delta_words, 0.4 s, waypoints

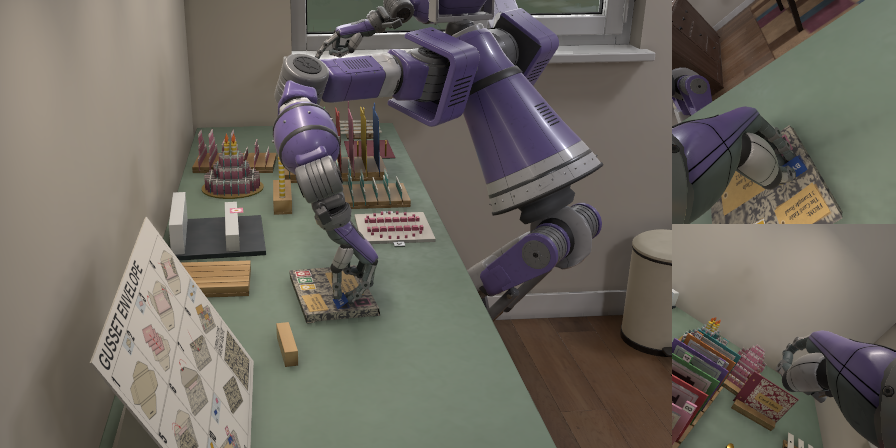R 4 459 2324, -35 94 -3, -94 -35 -7, 0, tips 33 78 94, 28 110 121, 5 40 64, -10 38 59. L 11 692 1378, -30 95 -6, -93 -30 -19, 8, tips 15 -35 125, 23 -59 126, 6 -58 126, -10 -40 66. Base. Camera 730, 0 37 93, 100 1 0

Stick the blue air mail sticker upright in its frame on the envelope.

R right 0t500500501i500499501m500500500r500500500 L right 2 down 3 tipaway 1 tipright 5t500500500i501500500m500500500r500500500 B500500500
